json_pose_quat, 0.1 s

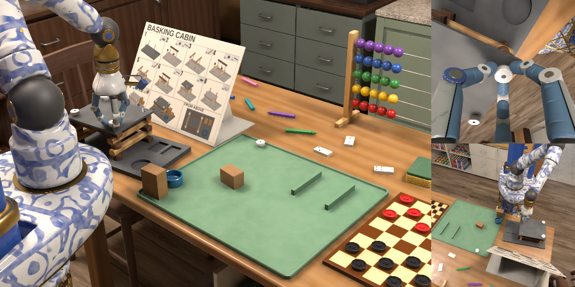R 395 59 131, -2 2 -100, -97 25 3, 21, tips 0 -18 146, 16 9 146, -16 9 146. Base. Camera -785 -801 840, 79 37 -48, 41 -91 -4
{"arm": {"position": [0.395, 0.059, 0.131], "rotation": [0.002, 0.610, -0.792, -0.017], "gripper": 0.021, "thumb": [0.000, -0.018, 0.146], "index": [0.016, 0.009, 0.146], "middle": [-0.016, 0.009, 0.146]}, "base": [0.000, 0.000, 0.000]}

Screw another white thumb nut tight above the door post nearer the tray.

{"arm": {"position": [0.394, 0.059, 0.131], "rotation": [0.002, 0.513, -0.858, -0.013], "gripper": 0.022, "thumb": [0.000, -0.019, 0.146], "index": [0.017, 0.010, 0.146], "middle": [-0.018, 0.009, 0.146]}}
